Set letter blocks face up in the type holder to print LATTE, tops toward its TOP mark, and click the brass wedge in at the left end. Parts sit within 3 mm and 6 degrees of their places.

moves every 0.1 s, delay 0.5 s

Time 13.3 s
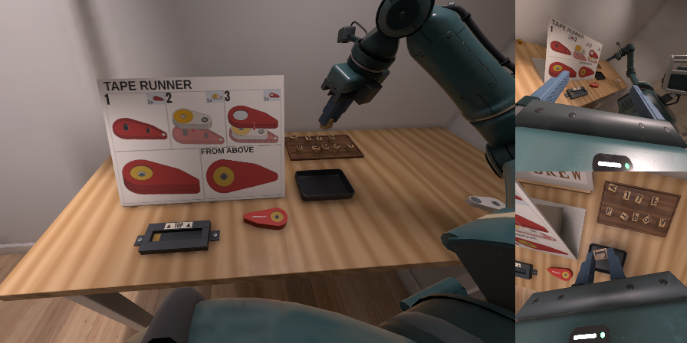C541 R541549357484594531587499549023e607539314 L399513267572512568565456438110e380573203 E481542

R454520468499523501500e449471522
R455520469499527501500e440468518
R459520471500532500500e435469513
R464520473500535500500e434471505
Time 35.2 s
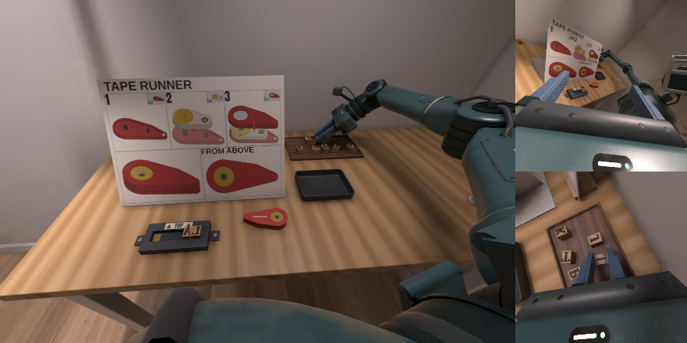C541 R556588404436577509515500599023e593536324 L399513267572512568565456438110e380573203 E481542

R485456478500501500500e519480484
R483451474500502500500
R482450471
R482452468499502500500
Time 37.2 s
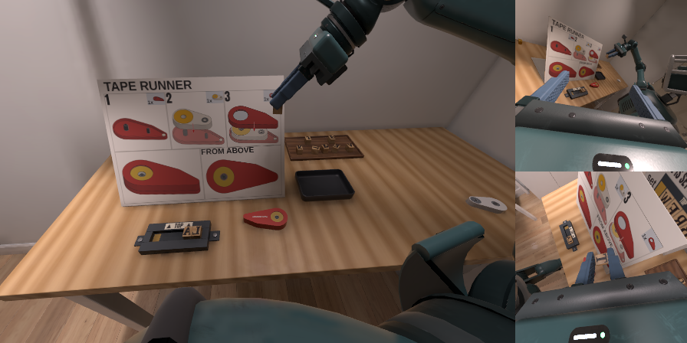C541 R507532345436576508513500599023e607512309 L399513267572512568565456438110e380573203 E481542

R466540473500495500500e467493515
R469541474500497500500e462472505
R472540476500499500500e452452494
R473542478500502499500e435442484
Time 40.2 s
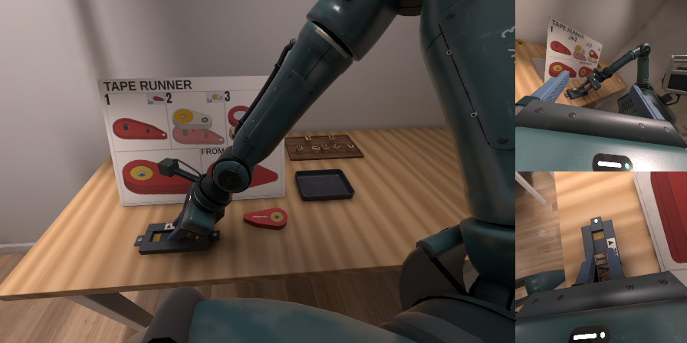C541 R457587310436576495493500600023e537485314 L399513267572512568565456438110e380573203 E481542

R500500500500500500507
hold
hold
hold
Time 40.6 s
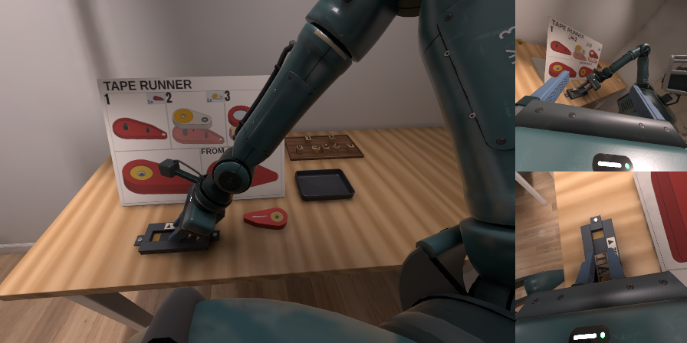C541 R457587310436576495493500600023e537485314 L399513267572512568565456438110e380573203 E481542

hold
R500496500
R501490500
R503483500500499500500
R506480500500496500500
R515482499500488499500
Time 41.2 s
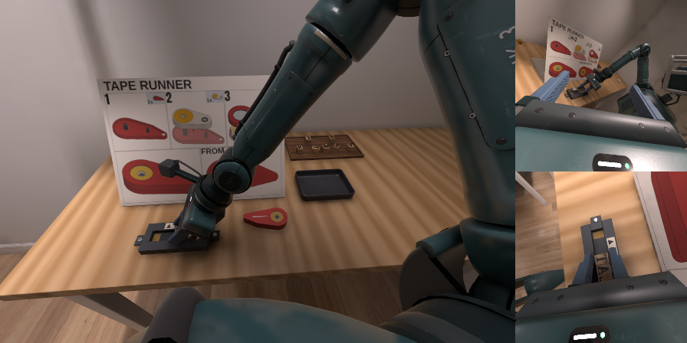C541 R457588310436576495493500600030e537485314 L399513267572512568565456438110e380573203 E481542

R527487499500480499500e562533528
R537489501501473499500e571550529
R543489501501468498500e566553521
R545490503501465498500e549545510
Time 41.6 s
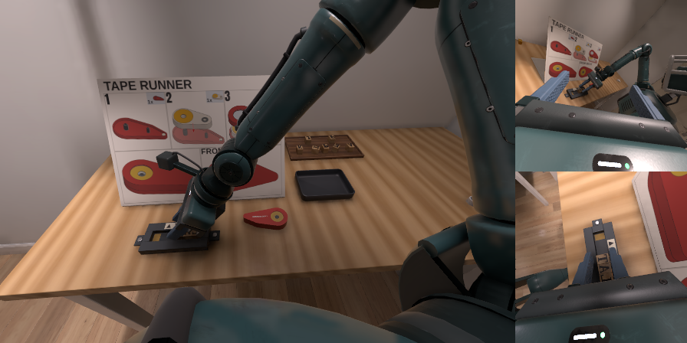C541 R458582310436576495492500600030e540484314 L399513267572512568565456438110e380573203 E481542

R544491502501463499500e531532504
R542493502501462499500e517523503
R540494503501463499500e507513502
R540496504501462499500e501507502
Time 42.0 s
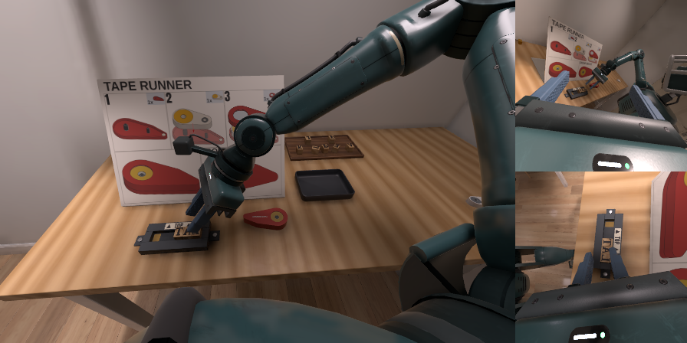C541 R471577310442578476461500592030e565496323 L399513267572512568565456438110e380573203 E481542

R540497505502462499500
R540498506502462499500
R541499508502462499500
R542501510501463500500e498500501
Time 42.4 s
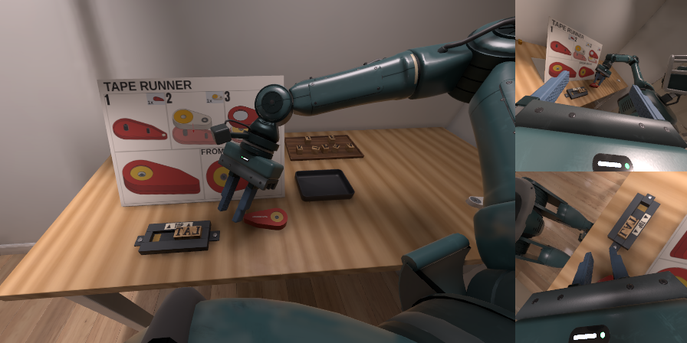C541 R490574311464580452419500559030e581511326 L399513267572512568565456438110e380573203 E481542

R542501512501463500500
R543501514502464500500
R543501517502464500500
R543501520502464500500e509498495
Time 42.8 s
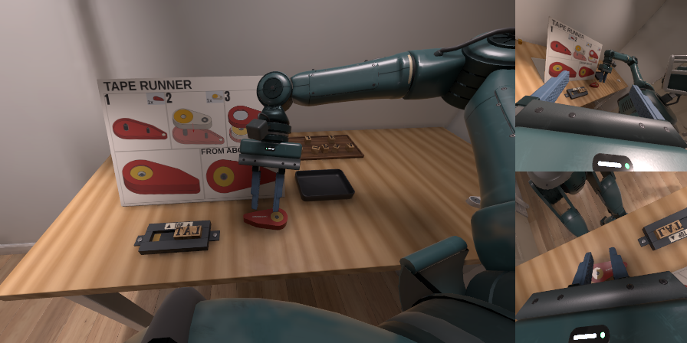C541 R507572314495581442400499507030e581514327 L399513267572512568565456438110e380573203 E481542

R540501523502464501500e509490492
R538500527502464501500e510489491
R536499531501464500500e510488491
R531498534501464500500e511490491
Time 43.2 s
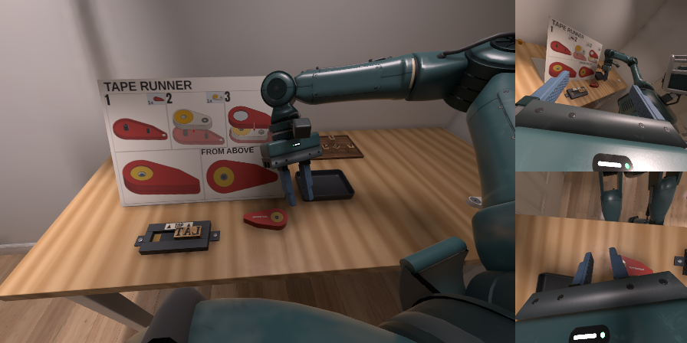C541 R526573319525583449411499455030e583515326 L399513267572512568565456438110e380573203 E481542

R527498536501464501500e513496491
R521498539501463501500e512501493
R517499542501463501500e512502493
R511499544501463501500e511503494
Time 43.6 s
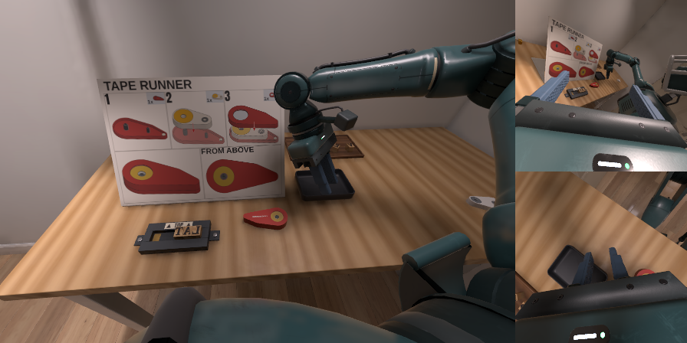C541 R544572330545584470445499416030e588512323 L399513267572512568565456438110e380573203 E481542

R506500544501463501500e510503494
R501502545501462501500e509507496
R497504546501462501500
R494508546500463501500
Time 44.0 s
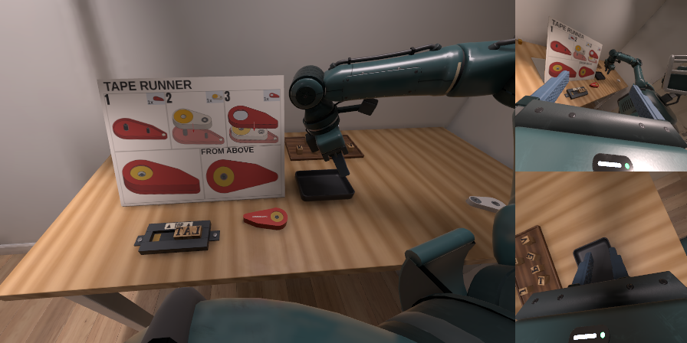C541 R555572345553585497495499400030e593511320 L399513267572512568565456438110e380573203 E481542

R490511544500464501500
R488515543501465501500
R487517540501467502500
R489516530500475501500
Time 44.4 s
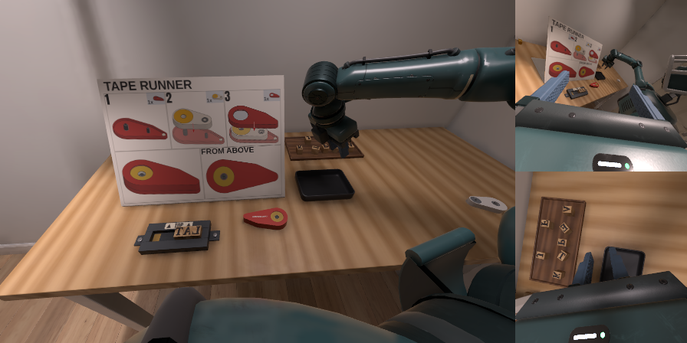C541 R558572364546585524548499412030e598513317 L399513267572512568565456438110e380573203 E481542

R492512519500483501500e498502502
R494507510501491501500
R497502504501497501500
hold
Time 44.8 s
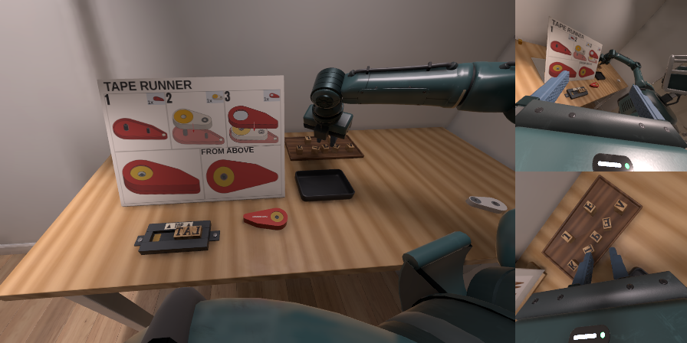C541 R555577382528586543585499447030e600517317 L399513267572512568565456438110e380573203 E481542

hold
hold
hold
hold
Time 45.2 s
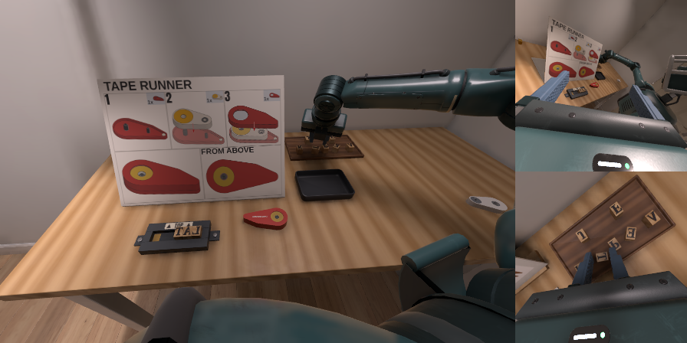C541 R552582390518586548594500466030e600519318 L399513267572512568565456438110e380573203 E481542

hold
R499500501
R498501501
R498502501
R499505500
R500508500
R500511500
R500511500
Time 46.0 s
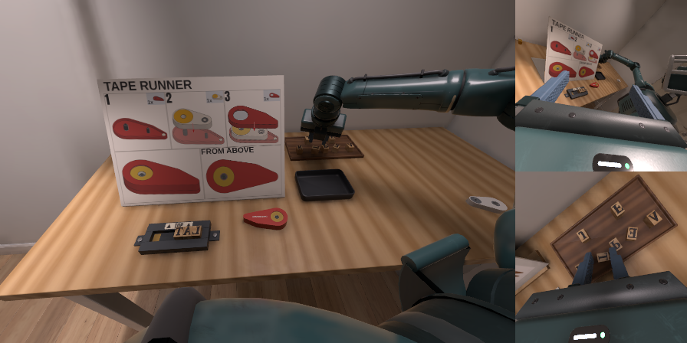C541 R552582390517586548594500466030e600519318 L399513267572512568565456438110e380573203 E481542

R500509500
R500506500
hold
hold
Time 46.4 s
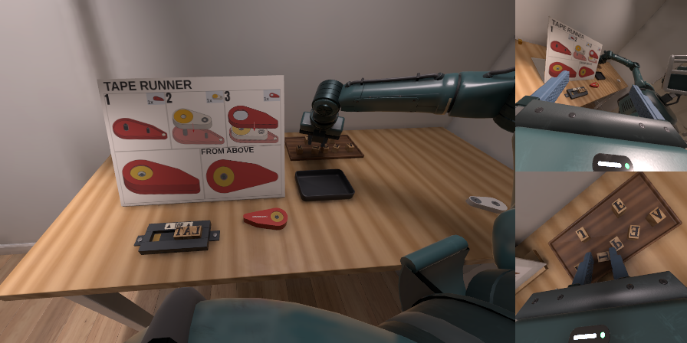C541 R551584390517586548594500466030e599520318 L399513267572512568565456438110e380573203 E481542

R500500500500501500487
hold
R500500500500500500500
hold
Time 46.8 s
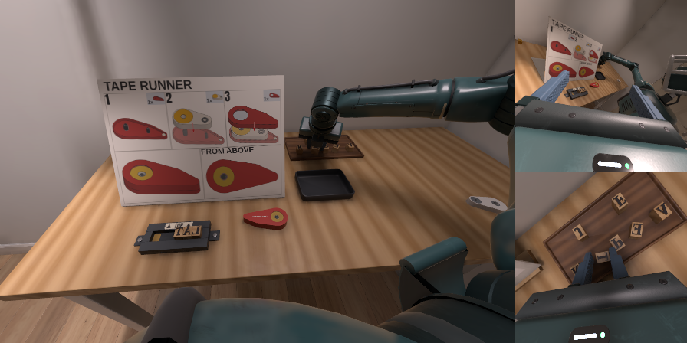C541 R551588390518586548594500466030e599521319 L399513267572512568565456438110e380573203 E481542

hold
R500500500500500500492
hold
hold
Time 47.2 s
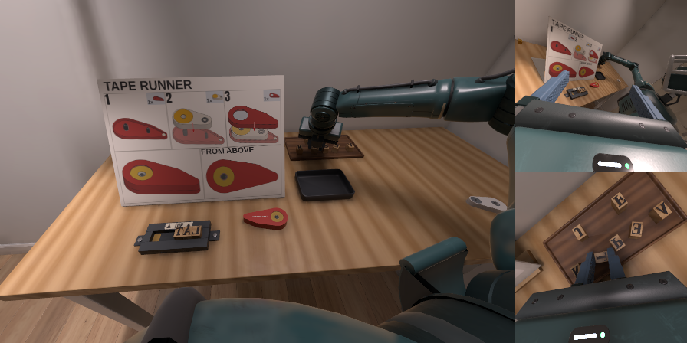C541 R551588390518586548594500465023e599521319 L399513267572512568565456438110e380573203 E481542

R500495500
R500488500
R500480500
R500475498500499500500
R499476491500495500500
R498479483501491500500
R497477471501486500500
R494472461501481500500
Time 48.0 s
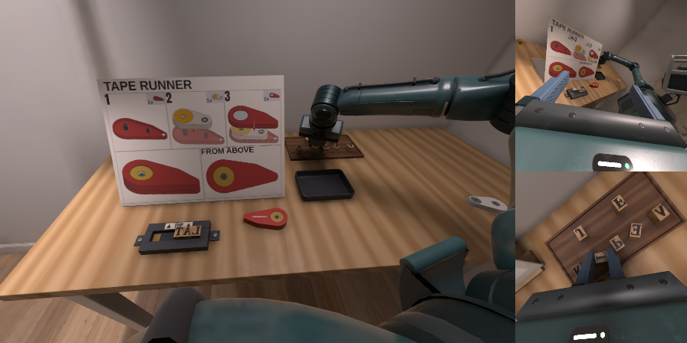C541 R551585390518586548594500466023e599520319 L399513267572512568565456438110e380573203 E481542

R490470454500477500500e526502472
R486472453499476499500
R480476452499476499500
R474481453498476500500
